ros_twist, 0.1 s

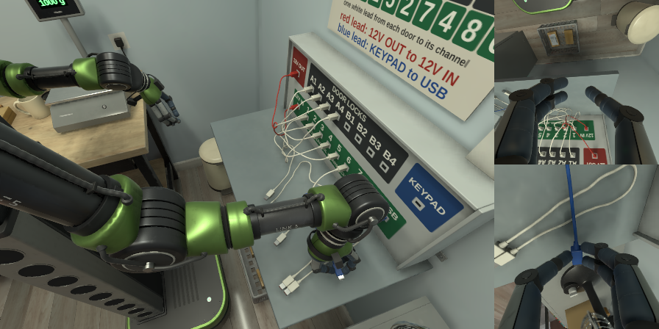R 546 -320 60, 28 -21 -94, 95 -5 29, 11, tips 0 -14 145, 12 14 146, -12 14 147. L 252 259 165, 37 -8 -93, 21 98 0, 24, tips 0 21 146, 12 -20 146, -12 -20 146. Base. Camera 319 -429 657, 16 63 -76, 95 -30 -5

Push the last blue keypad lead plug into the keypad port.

right_twist: {linear: {x: 0.071, y: 0.030, z: 0.212}, angular: {x: -0.26, y: -0.50, z: 1.46}}
right_gripper: {position: 0.000}
right_thumb: {thumb_x: 0.000, thumb_y: 0.010, thumb_z: -0.010}
right_index: {index_x: 0.000, index_y: -0.010, index_z: -0.005}
right_middle: {middle_x: 0.000, middle_y: -0.009, middle_z: -0.009}
left_twist: {linear: {x: 0.000, y: 0.000, z: 0.000}, angular: {x: 0.00, y: 0.00, z: 0.00}}
left_gripper: {position: 0.024}
left_thumb: {thumb_x: 0.000, thumb_y: 0.000, thumb_z: 0.000}
left_index: {index_x: 0.000, index_y: 0.000, index_z: 0.000}
left_middle: {middle_x: 0.000, middle_y: 0.000, middle_z: 0.000}
cmd_vel: {linear: {x: 0.000, y: 0.000}, angular: {z: 0.00}}
